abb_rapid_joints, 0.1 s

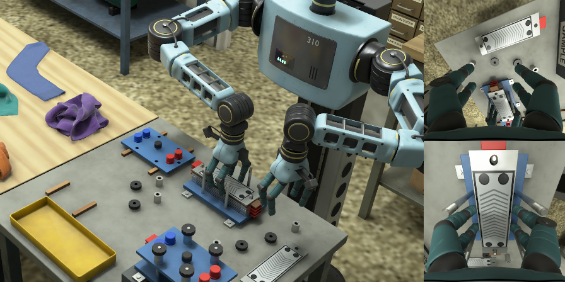R joints 82 15 -97 100 -99 82 86, 391 20 64, 0 0 -100, -100 0 0, 56, tips 19 -36 131, 19 36 131, -19 36 131, -19 -36 131. L joints 75 59 -75 117 -95 95 37, 423 218 144, 0 -1 -100, 94 -34 0, 67, tips 18 41 131, 19 -41 131, -19 -42 131, -19 42 131. Torso joints 744. Base. Camera 1442 819 1125, -63 -52 -58, -68 73 9
T_ROB_R: MoveAbsJ [82.1,14.9,-97.3,99.8,-99.3,81.9,85.9], vmax, fine, tool0;
T_ROB_R: g_MoveTo 55.9;
T_ROB_R: Set_thumb [18.6,-36.0,131.3];
T_ROB_R: Set_index [18.6,36.1,131.3];
T_ROB_R: Set_middle [-18.6,36.3,131.4];
T_ROB_R: Set_ring [-18.6,-35.9,131.2];
T_ROB_L: MoveAbsJ [75.2,59.0,-74.6,117.2,-95.5,95.5,37.2], vmax, fine, tool0;
T_ROB_L: g_MoveTo 66.5;
T_ROB_L: Set_thumb [18.1,41.5,131.5];
T_ROB_L: Set_index [18.6,-41.2,131.5];
T_ROB_L: Set_middle [-18.6,-41.7,131.2];
T_ROB_L: Set_ring [-18.6,42.0,131.0];
Set_torso [744.3];
Set_base [0.0,0.0,0.0];

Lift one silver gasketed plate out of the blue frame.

T_ROB_R: g_MoveTo 38.0;
T_ROB_R: Set_thumb [18.6,-26.7,129.3];
T_ROB_R: Set_index [18.6,20.7,129.1];
T_ROB_R: Set_middle [-18.6,20.7,128.9];
T_ROB_R: Set_ring [-18.6,-20.5,128.7];
T_ROB_L: g_MoveTo 67.0;
T_ROB_L: Set_thumb [18.1,41.7,131.5];
T_ROB_L: Set_index [18.6,-41.6,131.4];
T_ROB_L: Set_middle [-18.6,-42.5,131.1];
T_ROB_L: Set_ring [-18.6,42.4,131.0];
Set_base [-0.1,0.1,0.0];
